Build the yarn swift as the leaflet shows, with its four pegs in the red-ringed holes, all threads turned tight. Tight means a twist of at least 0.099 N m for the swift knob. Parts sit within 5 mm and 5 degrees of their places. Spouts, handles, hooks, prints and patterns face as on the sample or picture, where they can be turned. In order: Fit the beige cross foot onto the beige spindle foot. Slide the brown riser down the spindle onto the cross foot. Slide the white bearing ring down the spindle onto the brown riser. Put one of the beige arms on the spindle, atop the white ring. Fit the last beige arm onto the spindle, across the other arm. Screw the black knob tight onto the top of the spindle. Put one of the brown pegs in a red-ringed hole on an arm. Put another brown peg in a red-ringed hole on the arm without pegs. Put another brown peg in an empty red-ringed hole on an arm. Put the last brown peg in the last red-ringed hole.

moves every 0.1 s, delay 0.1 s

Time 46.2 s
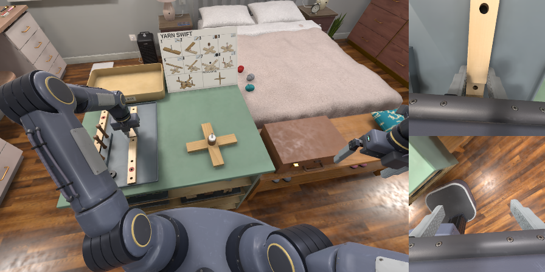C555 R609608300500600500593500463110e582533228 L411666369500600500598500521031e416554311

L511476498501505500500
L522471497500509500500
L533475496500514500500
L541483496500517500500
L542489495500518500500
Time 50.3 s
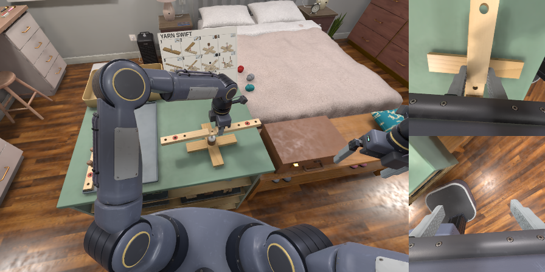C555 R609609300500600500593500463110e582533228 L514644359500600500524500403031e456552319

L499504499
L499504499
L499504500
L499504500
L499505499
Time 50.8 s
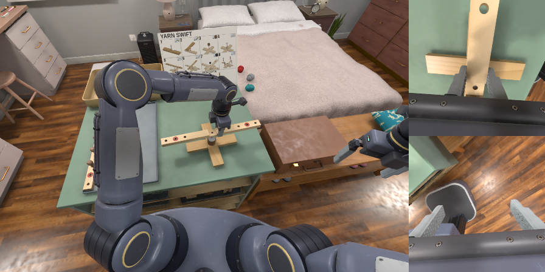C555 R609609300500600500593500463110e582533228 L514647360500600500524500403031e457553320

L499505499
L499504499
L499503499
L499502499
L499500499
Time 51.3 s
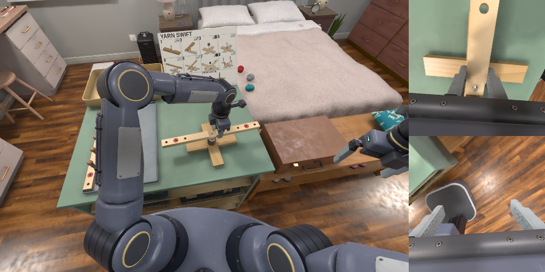C555 R609609300500600500593500463110e582533228 L514649359500600500524500403031e457554320

hold
hold
L499502499
L499506499
L499508499
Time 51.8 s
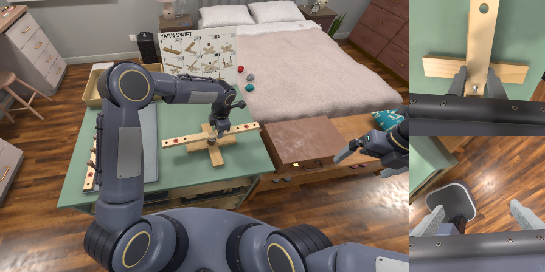C555 R609609300500600500593500463110e582533228 L514651359500600500524500403031e457554321

L499506499
L499503499
hold
hold
L499499499500501500515
hold
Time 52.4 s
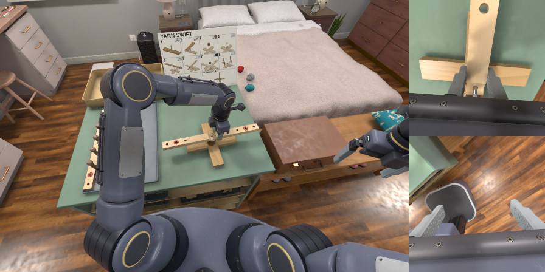C555 R609609300500600500593500463110e582533228 L514653359500600500524500403031e458555321

hold
hold
hold
hold
L499493500
L498485500500499500500
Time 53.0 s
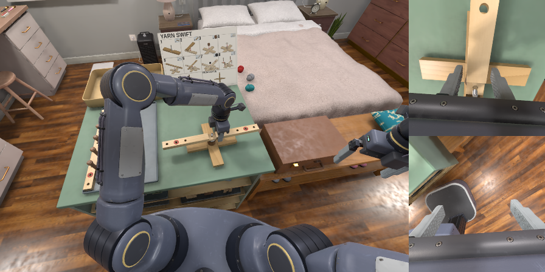C555 R609609300500600500593500463110e582533228 L514653359500600500523500403046e457555321

L490473500501497500500
L479467500500494500500
L463474502500489500500
L450486504500485500504
L444494504500484500500
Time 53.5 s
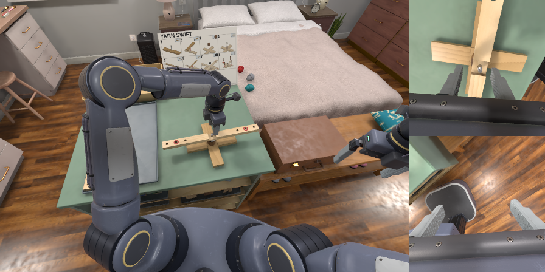C555 R609609300500600500593500463110e582533228 L503640361500600500535500406046e447547314

L444496505500484500500
L444496504500483500500
L442496504500483500500
L444495504500484500500
L445495505500484500500
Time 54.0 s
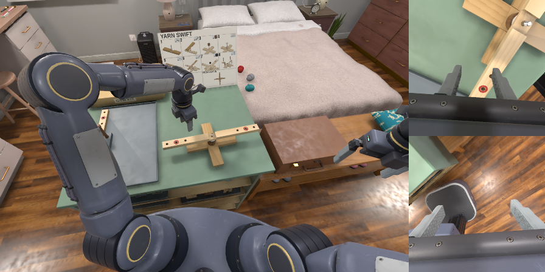C555 R609608300500600500593500463110e582533228 L474638363500600501561500421050e433542305

L444496504500483500500
L444496504500483500500
L443496504500483501500
L443495505500483501500
L444496504500484500500
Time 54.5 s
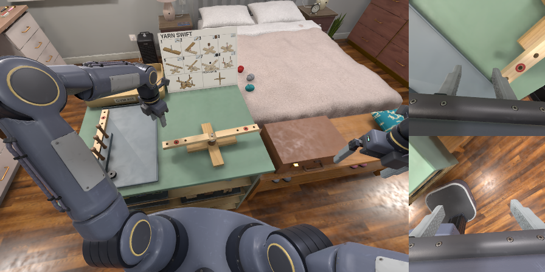C555 R609608300500600500593500463110e582533228 L444636366500600500583500444050e423541299

L444495505500484500500e483504495
L444496504500483500500
L443496504500483500500
L444496504500483500500
L444496504500483501500
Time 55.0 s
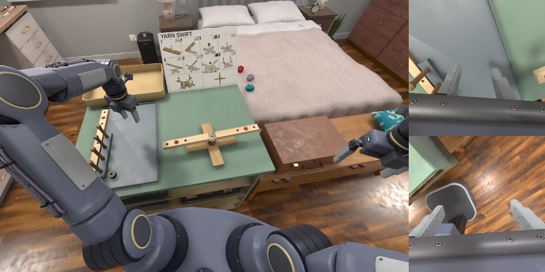C555 R609608300500600500593500463110e582533228 L415634369500600500596500471050e416543297

L444496505500483501500
L445495505500484500500
L444496504500484500500
L445499504500484501500
L452511504500485501500
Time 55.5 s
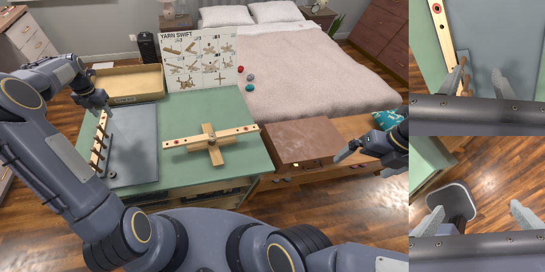C555 R609608300500600500593500463110e582533228 L385632371500600500600500501050e409550302

L460525503501488500500
L475538501501492500500
L489542500
L498534499
L500521499
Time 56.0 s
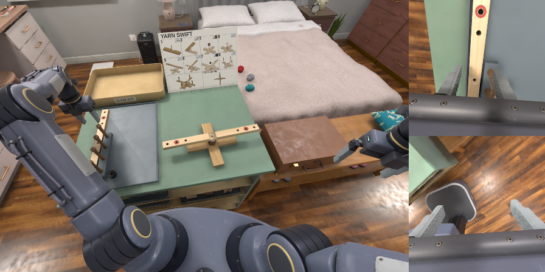C555 R609608300500600500593500463110e582533228 L370649373500600500599500517050e403561308

L501509499
hold
hold
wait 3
L501498499
hold
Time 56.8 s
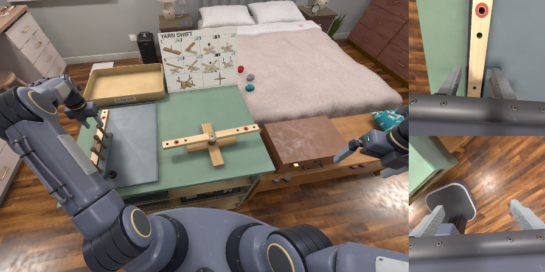C555 R609608300500600500593500463110e582533228 L371652373500600500599500516050e403562309

L501499500
hold
hold
L500505499
L500512498
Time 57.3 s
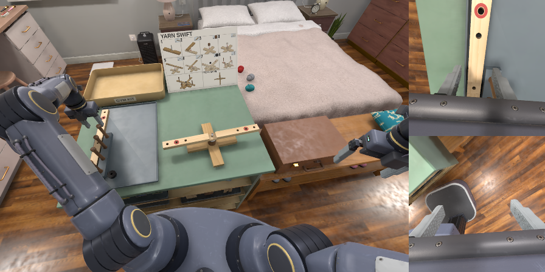C555 R609608300500600500593500463110e582533228 L371652373500600500599500516050e403562309

L500521498
L500526499
L500524499
L501516499
L501507499
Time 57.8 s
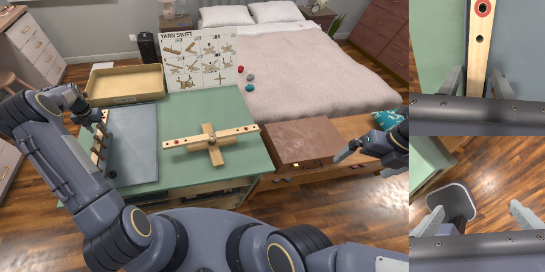C555 R609608300500600500593500463110e582533228 L371664373500600500599500516050e402567311

hold
hold
L500499500500500500460
L500499500500500500460
L501499499500500500460
L501499499500500500460
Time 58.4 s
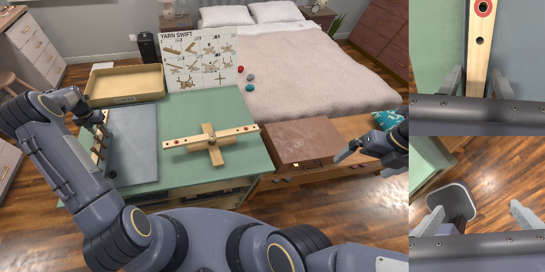C555 R609608300500600500593500463110e582533228 L371665373500600500599500517039e402567312

L500499499500500500468
hold
hold
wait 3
L501495499
L500490499
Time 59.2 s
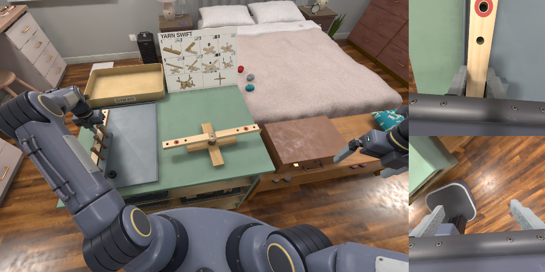C555 R609608300500600500593500463110e582533228 L371664373500600500599500517031e402567312

L500483499
L500479499
L501481499
L501487499
L500493499
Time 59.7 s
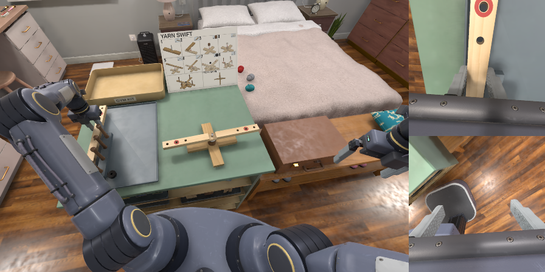C555 R609608300500600500593500463110e582533228 L371656373500600500599500516031e403563310

hold
hold
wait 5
L501492499
L501483499
L500468499
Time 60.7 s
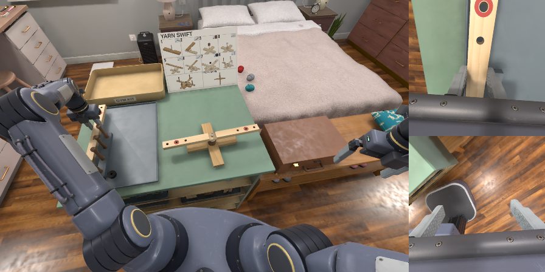C555 R609608300500600500593500463110e582533228 L371654373500600500599500516031e403562309

L501457499
L509449499
L519451499
R501500499 L534464499499499500500
L547482499
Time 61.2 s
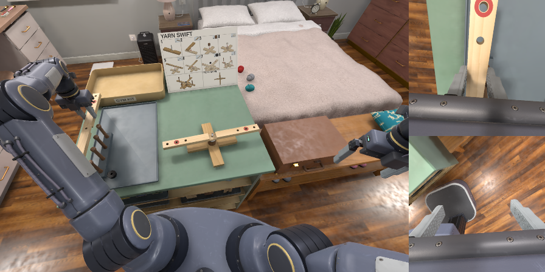C555 R609608300500600500593500463110e582533228 L376632373500600500599500517031e409552303

L555495500
L557500500500499500500
L558502499
L556502499
L556502499499499499500e513494500
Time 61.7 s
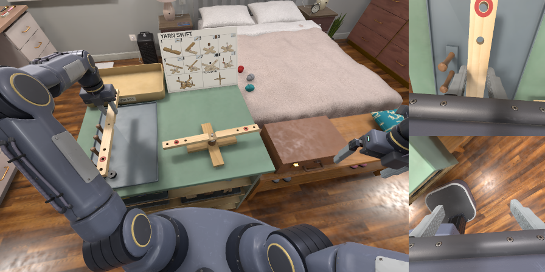C555 R609608300500600500593500463110e582533228 L405631373499600500598501519031e419544301

L557502500
L556502500
L556503499500500500500
L556503499500499500500
L555502499
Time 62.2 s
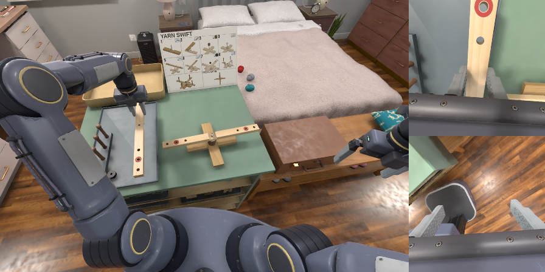C555 R609608300500600500593500463110e582533228 L435633373499600500598501520031e427542303

L556502500
L557503500500499500500
L557503500
L556502499
L555502499499500499500
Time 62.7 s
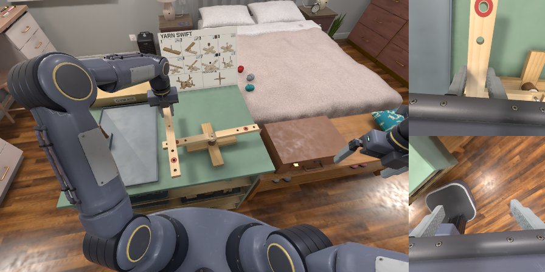C555 R609608300500600500593500463110e582533228 L465635374499600500598501522031e440543308

L555502499500499499500
L556503500
L554503500500499500500
L551507499
L542510499
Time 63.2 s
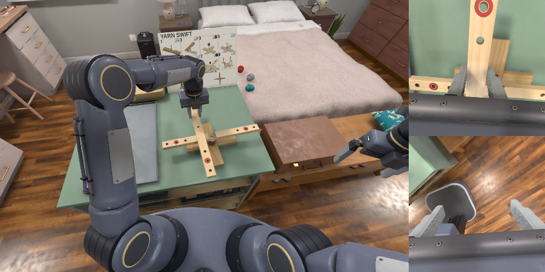C555 R609609300500600500593500463110e582533228 L494637374499600500597501524031e456547314

L526513499
L510513500500500499500
L500509500
hold
L499499499
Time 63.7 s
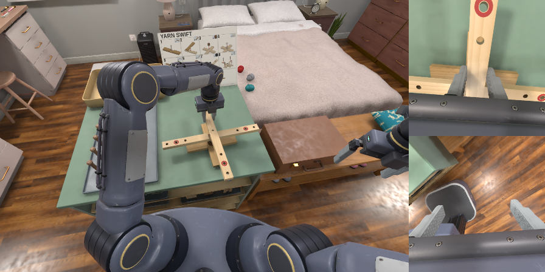C555 R609609300500600500593500463110e582533228 L503643374500600500597500524031e461551317

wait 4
L498498499
hold
L498499499
hold
hold
hold
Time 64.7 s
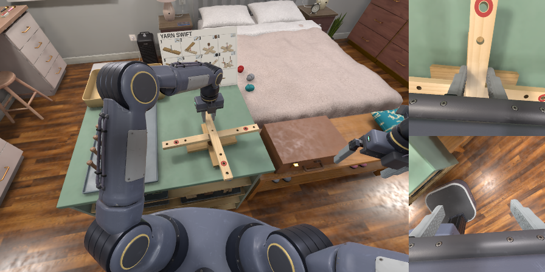C555 R609609300500600500593500463110e582533228 L503643374500600500597500524031e461551317

L499501498
L499502498500501500500
L499503499
L499503499
L499504499
L499504499
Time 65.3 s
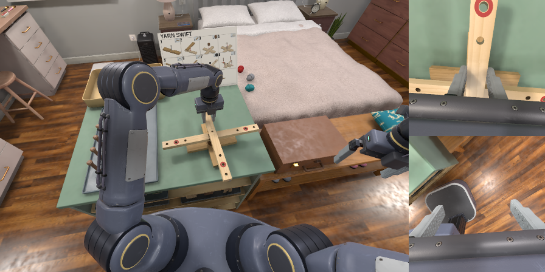C555 R609609300500600500593500463110e582533228 L503644374500600500597500523031e461551317

L499504499e497504504
L499504499
L499504499
L500503499
L500504499
